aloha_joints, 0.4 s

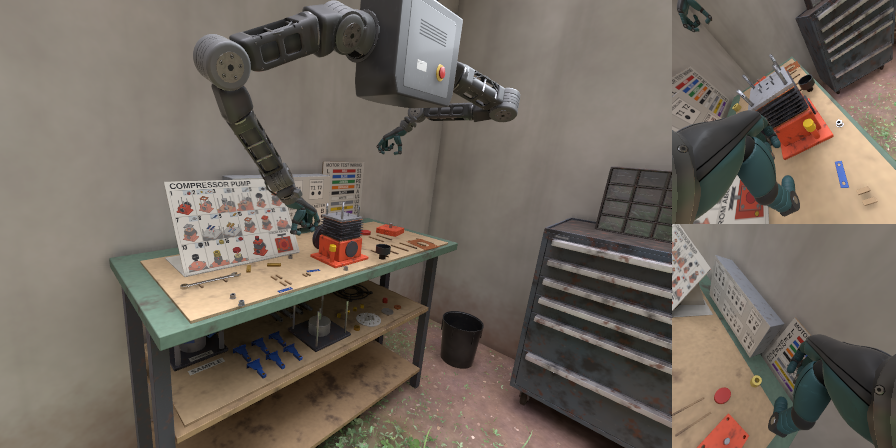R joints -65 47 46 140 68 -51 -12, 299 -378 382, 0 1 -100, 91 42 0, 25, tips 16 19 106, 16 75 107, 6 43 74, -10 40 66. L joints 28 68 -100 112 68 -11 -49, 179 217 118, 0 0 -100, -9 100 0, 29, tips 16 -16 108, 16 -78 108, 6 -43 74, -10 -40 66. Torso joints 699. Base. Camera -636 908 425, 68 -70 -24, -70 -71 6
[0.494, 1.194, -1.740, 1.946, 1.185, -0.190, -0.851, 0.31, 0.016, -0.016, 0.108, 0.016, -0.078, 0.108, 0.006, -0.043, 0.074, -0.010, -0.040, 0.066, -1.136, 0.828, 0.795, 2.452, 1.182, -0.889, -0.217, 0.26, 0.016, 0.019, 0.106, 0.016, 0.075, 0.107, 0.006, 0.043, 0.074, -0.010, 0.040, 0.066, 0.699, 0.000, 0.000, 0.000]

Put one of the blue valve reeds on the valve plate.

[0.502, 1.029, -1.833, 1.705, 1.740, -0.295, -1.666, 0.33, 0.016, -0.015, 0.108, 0.016, -0.079, 0.109, 0.006, -0.043, 0.074, -0.010, -0.040, 0.066, -1.136, 0.828, 0.796, 2.452, 1.184, -0.889, -0.217, 0.26, 0.016, 0.019, 0.106, 0.016, 0.075, 0.107, 0.006, 0.043, 0.074, -0.010, 0.040, 0.066, 0.699, 0.000, 0.000, 0.000]
